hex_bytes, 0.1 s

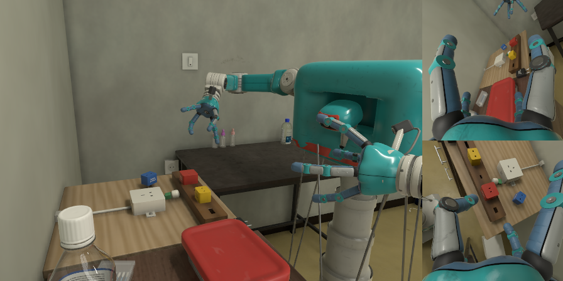R -34 209 956, -25 70 -67, -77 27 57, 62, tips 0 -38 123, 96 0 108, 0 37 123, -96 0 108. L 196 160 495, -68 7 73, 73 3 68, 126, tips 0 73 123, 73 0 123, 0 -73 123, -73 0 123. Base. Camera 383, 0 25 97, 100 -1 0

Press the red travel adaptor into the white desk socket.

8107D98F073979687785280080080080080080080082C804800800800800800800800800800000800800800800800800800800800800800800800800800
